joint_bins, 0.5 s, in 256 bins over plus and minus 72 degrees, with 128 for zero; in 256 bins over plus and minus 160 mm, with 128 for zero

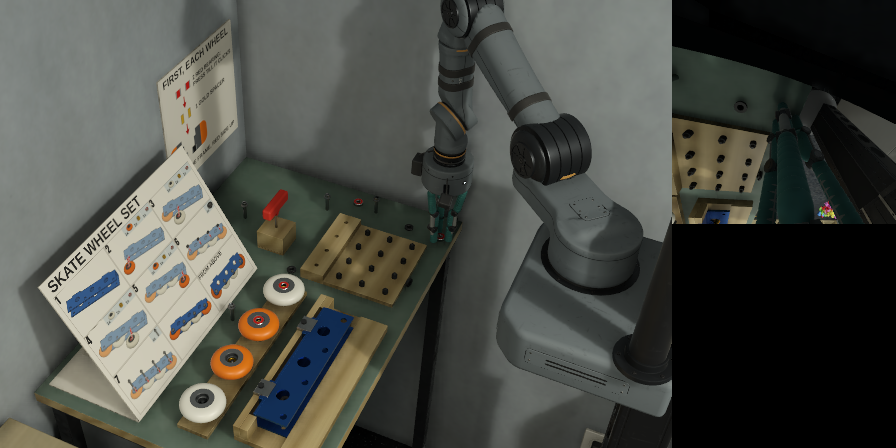R joints 44 -7 55 129 0 -5 -6, 390 -274 15, 0 0 -100, -49 -87 0, 20. Torso joints 903. Base. Camera -27 1135 1304, 32 -68 -66, -90 -43 1

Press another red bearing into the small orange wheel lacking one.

120 126 115 137 128 133 135 1 128 128 128 128
